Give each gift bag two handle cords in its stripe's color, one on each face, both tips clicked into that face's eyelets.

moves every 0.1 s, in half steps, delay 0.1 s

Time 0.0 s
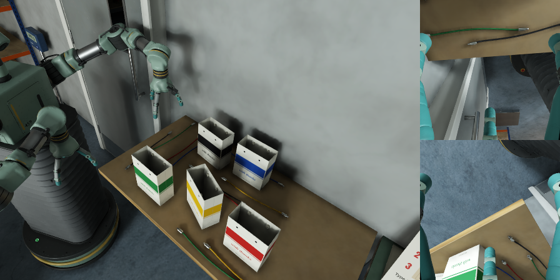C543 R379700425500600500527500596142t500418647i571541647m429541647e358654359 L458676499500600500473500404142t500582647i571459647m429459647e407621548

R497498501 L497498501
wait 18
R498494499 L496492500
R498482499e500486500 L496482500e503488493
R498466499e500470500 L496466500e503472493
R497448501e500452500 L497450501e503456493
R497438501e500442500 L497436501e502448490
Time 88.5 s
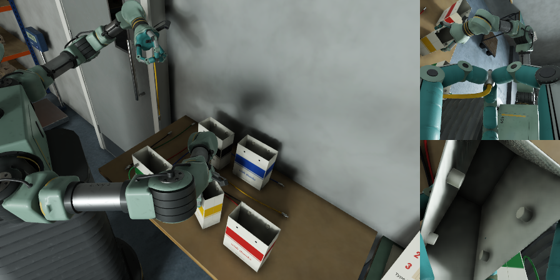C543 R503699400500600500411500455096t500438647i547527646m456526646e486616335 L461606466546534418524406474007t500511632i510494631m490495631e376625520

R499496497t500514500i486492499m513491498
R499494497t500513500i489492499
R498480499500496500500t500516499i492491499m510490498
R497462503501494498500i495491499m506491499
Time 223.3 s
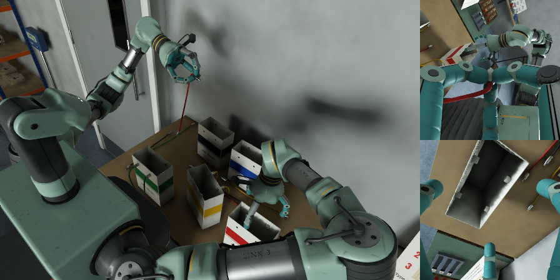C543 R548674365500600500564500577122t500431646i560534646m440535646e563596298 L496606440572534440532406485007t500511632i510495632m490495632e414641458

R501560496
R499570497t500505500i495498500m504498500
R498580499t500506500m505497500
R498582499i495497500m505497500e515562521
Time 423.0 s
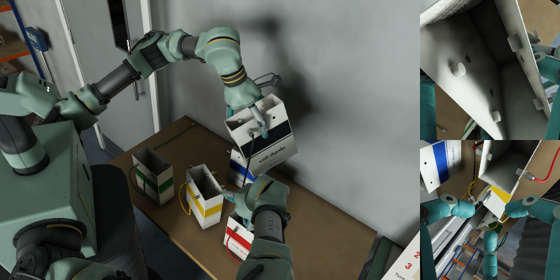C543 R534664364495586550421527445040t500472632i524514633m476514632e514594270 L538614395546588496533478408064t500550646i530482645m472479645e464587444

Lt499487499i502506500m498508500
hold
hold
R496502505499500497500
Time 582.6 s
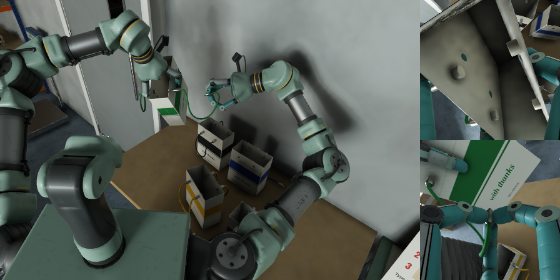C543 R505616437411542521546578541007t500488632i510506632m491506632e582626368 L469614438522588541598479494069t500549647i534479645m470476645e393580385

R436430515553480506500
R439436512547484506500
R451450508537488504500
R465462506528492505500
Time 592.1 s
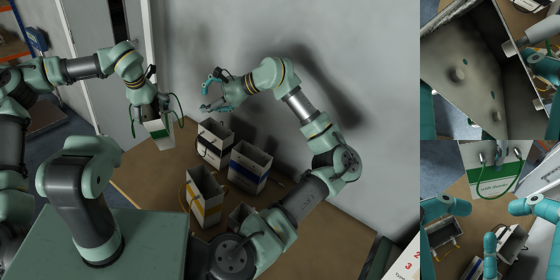C543 R505621422430566527537501593047t500469632i527516633m473516633e587618361 L458641434515595529597480517067t500548646i529477644m467478645e384594391

R542592418538484416500t500499500i498499499m502499499 L484640464471452501500
R535580428532486427500t500500501i501501501m499500501 L484642464473452504500
R526560446522490444500m496502503 L484640464474452505500
R517538464514494465500 L486636464475452507500
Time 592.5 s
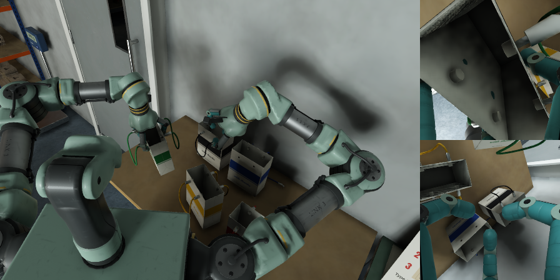C543 R514639408465584542520463591037t500471632i522513631m478513631e593613352 L456666428508599515587486547067t500548646i529477644m467478645e384608395

R507518481506496481500t500501500 L487622467480458507500
L489604474484464507500
L492578482490476504500
R497496497 L494558489494486504500
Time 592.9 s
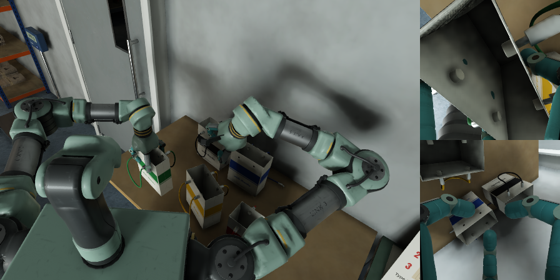C543 R517644404478586546510455589039t500472633i524514632m476514632e593612351 L453688422501600503572497569067t500548646i529477644m467478645e386621398

L496538494
L498530495t500492499i497504499m504506499
L499518497t500497500i499501500m501502500
L499512497501500498500t500501500i501500501m499500501
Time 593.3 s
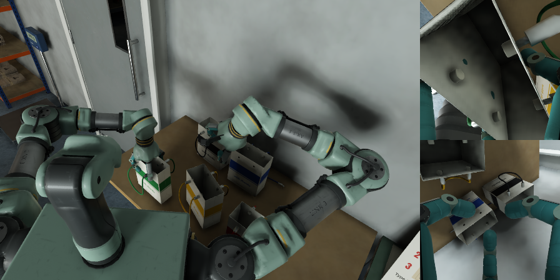C543 R517644404478586546510455589039t500472633i524514632m476514632e593611351 L453697421499600500568501574067t500548646i529477644m467478645e387627399

Lt500502500i502499502m498499501
Lt500503500i503498502m497499501
Lt500503500i503498501m497499501
Lt500511500i517493501m485493501
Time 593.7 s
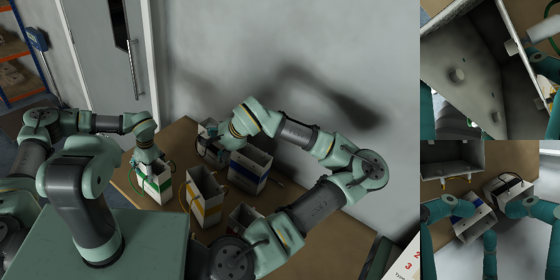C543 R517644404478586546510455589039t500472633i524514632m476514632e593611351 L453699421500600500568500574074t500552646i532475646m465476646e387629399

Lt500521499i528489500m473488499
Lt500520500i527489500m473487499
Lt500511500i517494499m485493499
Lt500502500
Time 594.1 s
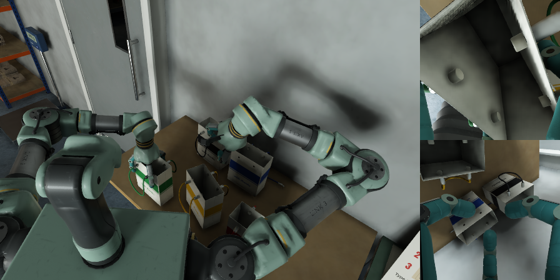C543 R517644404478586546510455589039t500472633i524514632m476514632e593611351 L453699421500600500568500574121t500571646i556465647m442466647e387629399

hold
Lt500499500
hold
hold
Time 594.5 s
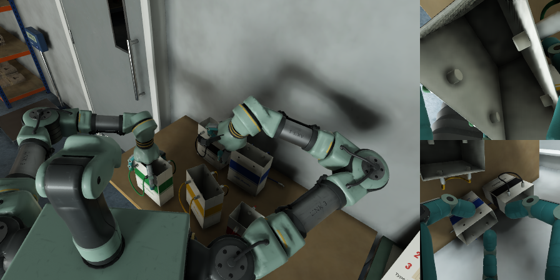C543 R517644404478586546510455589039t500472633i524514632m476514632e593611351 L453699421500600500568500574130t500573646i563463647m437463647e387629399

R499496497500502500500t500501499m501500500 L497494497
R508498501497506503500t500505499i496497500m504498500 L497482497
R523498507493516506500t500505500 L497462497
R550498520485532511500m504497500 L498428499
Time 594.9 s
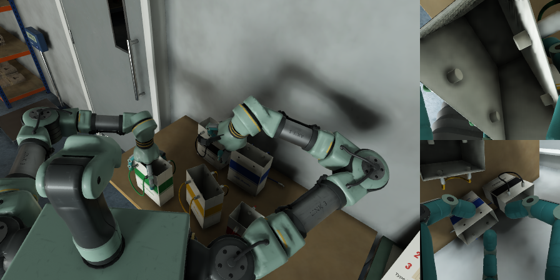C543 R517644404478586546511455589037t500474632i523514632m477513632e593611351 L453699421500600500568500574130t500573646i563463647m437463647e387628399

R578496531479548515500t500503500i497498500m503498500 L499398497t500496500i497502500m504502500
R606496543473562519500t500502498i495497497m505497497 L497380497500504500500t500488500i490506500m510506500
R623496547468574521500t500501500i499499500m501499500 L493380495501510498500i490506500m510506500e496430490
R630496552468582521500t500503498i494497497m506497497 L486400492505526498500t500491500i490506500m510506500e484446487
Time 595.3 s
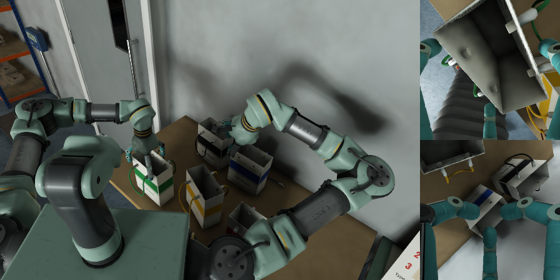C543 R529644409481589541536467587026t500479632i518510632m482510632e596613347 L453684421500600500568500573121t500568646i559466647m441466647e386618398

R631496555468584520500t500508496i488494494m512493493 L476424490508542497500t500495500i490506500m510506500e470458484
R631494555470586516500t500501500i499499500m502499500 L465446486512562496500t500496500i490506500m510506500
R631496555471586512500t500497503i505503504m495503504 L455458484517576496500t500495500i490506500m510506500
R632496553472588510500m492505505 L452464481519586497500t500493500i490506497m510506497
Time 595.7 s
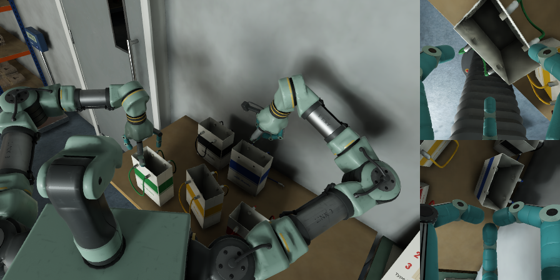C543 R553644419487594531577490563010t500484629i510506628m490506628e597613345 L450669420502600505582496557095t500559646i546473647m453473647e381609395

R630496552475588507500 L450464480522590498500t500491500i490506493m510506493
R626494551476586506500t500499500 L452462479523590501500t500491500i490506490m510506490
R620496550480580503500 L451462478525590503500t500490498i489506489m511506489
R599500542485568500500 L452462481526588506500t500488492i491505492m509505492
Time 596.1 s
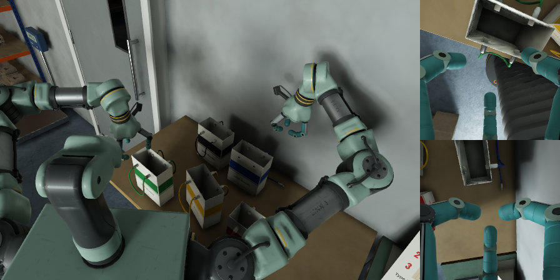C543 R576644428493598519599503517025t500479633i518510633m482510632e593610350 L442663417508599515599491507068t500549646i533481640m467481640e369605389

R573508532490552498500 L449464482527588509500t500488489i496502496m504502496
R543532517494532498500 L450464480529588509500t500488489i498501499m503502499
R519560507497516497500 L451462478530586512500t500492496i498501499m502501499
R506594500 L451462478531586515500t500499504i494503498m505503498
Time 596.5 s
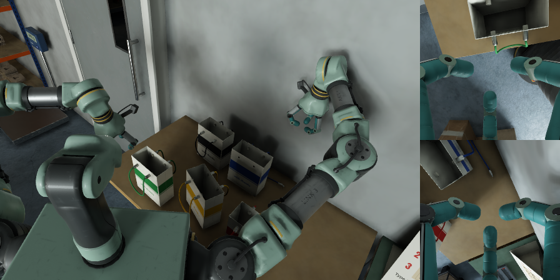C543 R591646434498599513598504482026t500479632i518510633m482511633e587608358 L434657414514596524589498455046t500534636i526485633m474485633e358601381

R501620498 L452462481532584517500t500504503i499501500m501500500
R499638497 L452464481533584520500t500500497
R499646497 L454464481535582520500t500497494i502499501m498499501
R496646499 L454466481536578523500t500495496
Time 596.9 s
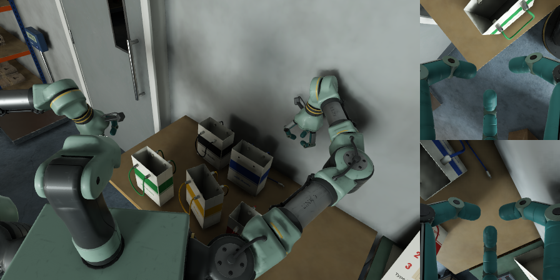C543 R592665434500599512598503479026t500479632i518510633m482511633e590618357 L426651412520592534556518419042t500533637i523487632m477486632e347599371

R499646497 L457468483534572522500t500500499i498501499m502501499
R497646497 L465474486527558519500t500497498i495503497m505503497
R499644497 L474480490520542515500t500499500i501500500m499500500
R499638497 L486488492511524509500m498499501
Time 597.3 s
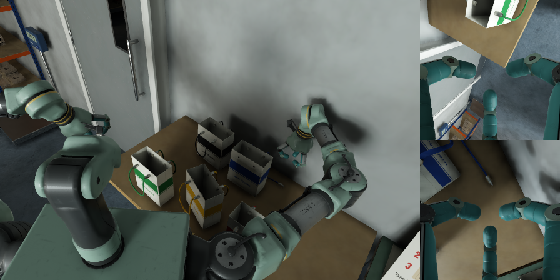C543 R592691434499599512598503480026t500479632i518510633m482511633e592631356 L419646409525587542513540409038t500529632i522487631m478487631e338600361

R499626497 L493494495i503498502
R499598497
R499568497
R499534497
